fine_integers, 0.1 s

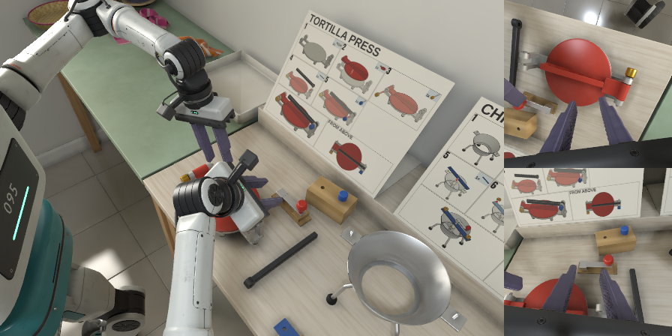R 563 86 126, 57 47 -67, 40 -87 -27, 43. L 471 212 127, 17 -9 -98, -76 62 -19, 41. Base. Camera 432 -379 742, 13 66 -74, 98 -20 0
56329,8593,12618,-25169,-4035,-9705,4265,47109,21212,12678,-13024,27280,-2386,4080,0,0,0

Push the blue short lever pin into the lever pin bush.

62935,7586,11940,-25344,-4886,-11391,4267,47141,19681,13163,-10670,28071,-1276,4080,17,15,1
